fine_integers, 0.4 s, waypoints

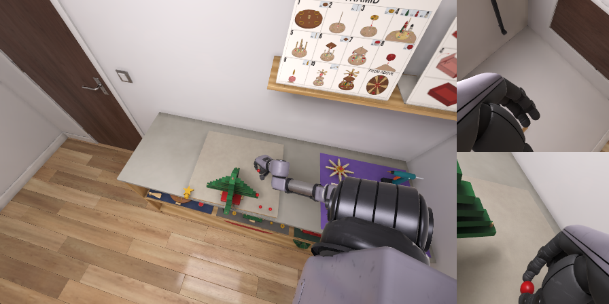R 273 -543 134, 0 0 -100, 82 -57 0, 5, tips 15 32 124, 22 60 126, 5 44 68, -12 41 61, -27 39 55. L 478 295 495, 69 8 -72, -73 12 -67, 42, tips 15 -18 124, 23 -76 125, 5 -75 125, -13 -76 122, -34 -76 109. Base. Head -60 58. Camera 194 -60 1045, 27 -46 -84, -87 -50 0
27349,-54306,13366,-27836,-14557,-65,482,1454,3186,12429,2154,5955,12568,500,4381,6795,-1150,4106,6081,-2736,3870,5524,47787,29502,49514,-16582,18195,-5740,4234,1524,-1814,12418,2307,-7562,12524,500,-7534,12508,-1339,-7625,12177,-3424,-7648,10945,0,0,0,-10513,10059

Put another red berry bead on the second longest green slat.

31869,-55329,14704,-25356,-18532,-55,0,1576,3805,12284,2156,5377,12385,500,4382,6785,-1140,4114,6080,-2714,3877,5516,47790,29510,49533,-16584,18193,-5738,4225,1531,-1801,12418,2295,-7525,12520,500,-7477,12530,-1373,-7605,12175,-3441,-7628,10946,-2,9,-1,-10509,10060
